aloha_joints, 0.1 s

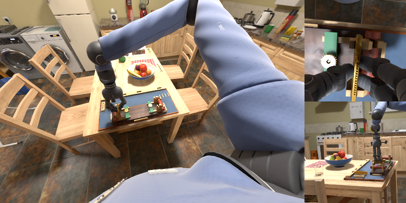R joints 107 13 -107 115 -69 12 100, 588 99 130, -5 4 -100, -3 100 4, 2, tips 0 -12 177, 15 13 178, -15 12 178. Torso joints 609. Base. Camera 132 -22 671, 63 -16 -76, -25 -97 0
[1.869, 0.224, -1.865, 2.015, -1.197, 0.203, 1.754, 0.01, 0.000, -0.012, 0.177, 0.015, 0.013, 0.178, -0.015, 0.012, 0.178, 0.609, 0.000, 0.000, 0.000]

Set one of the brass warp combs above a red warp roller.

[1.860, 0.223, -1.869, 2.016, -1.195, 0.190, 1.754, 0.00, 0.000, 0.000, 0.172, 0.015, 0.005, 0.175, -0.015, 0.003, 0.175, 0.609, 0.000, 0.000, 0.000]
